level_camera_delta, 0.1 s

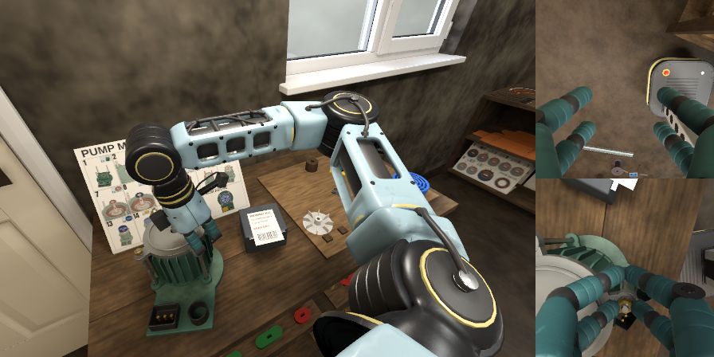R -129 386 301, 13 99 11, 65 0 -76, 0, tips 18 -7 130, 19 7 130, -19 14 131, -19 -13 131. L -450 333 -226, 0 100 0, 65 0 76, 56, tips 19 36 131, 19 -36 131, -19 -37 131, -19 36 131. Base. Head -49 37. Camera 574, 0 61 79, 100 0 0

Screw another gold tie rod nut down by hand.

R504500490500580500500t500501500i500497499m500496499r500504499 L500500500500500500499t500500500i500500500m500500500r500500500 B500500500 E501500
